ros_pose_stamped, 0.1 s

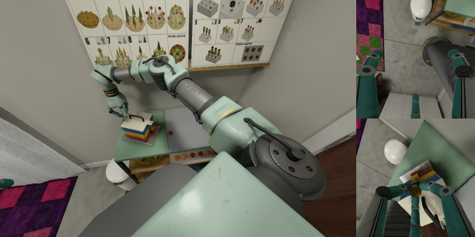R 639 -103 146, 2 -1 -100, -44 -90 0, 21, tips 0 -18 146, 17 9 146, -16 9 145. L 369 289 336, 0 0 -100, 19 -98 0, 142, tips 0 82 147, 71 -41 147, -71 -41 147. Base. Head -39 48. Camera 88 -48 632, 52 -42 -74, -63 -78 0
right_pose: {position: {x: 0.6391, y: -0.1031, z: 0.1461}, orientation: {x: 0.975, y: -0.224, z: 0.010, w: 0.005}}
right_gripper: {position: 0.0213}
right_thumb: {thumb_x: 0.0000, thumb_y: -0.0185, thumb_z: 0.1458}
right_index: {index_x: 0.0169, index_y: 0.0085, index_z: 0.1459}
right_middle: {middle_x: -0.0164, middle_y: 0.0085, middle_z: 0.1449}
left_pose: {position: {x: 0.3693, y: 0.2889, z: 0.3357}, orientation: {x: 0.996, y: 0.095, z: -0.001, w: 0.002}}
left_gripper: {position: 0.1421}
left_thumb: {thumb_x: 0.0000, thumb_y: 0.0820, thumb_z: 0.1466}
left_index: {index_x: 0.0711, index_y: -0.0410, index_z: 0.1465}
left_middle: {middle_x: -0.0711, middle_y: -0.0410, middle_z: 0.1465}
base: {forward: 0.0000, left: 0.0000, turn_left: 0.000}
head: {pan: -0.684, tilt: 0.837}

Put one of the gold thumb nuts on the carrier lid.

right_pose: {position: {x: 0.6381, y: -0.1030, z: 0.1455}, orientation: {x: 0.965, y: -0.262, z: 0.010, w: 0.006}}
right_gripper: {position: 0.0065}
right_thumb: {thumb_x: 0.0000, thumb_y: -0.0093, thumb_z: 0.1418}
right_index: {index_x: 0.0077, index_y: 0.0031, index_z: 0.1412}
right_middle: {middle_x: -0.0079, middle_y: 0.0022, middle_z: 0.1406}
left_pose: {position: {x: 0.3692, y: 0.2889, z: 0.3358}, orientation: {x: 0.996, y: 0.095, z: -0.001, w: 0.002}}
base: {forward: -0.0001, left: 0.0000, turn_left: 0.000}
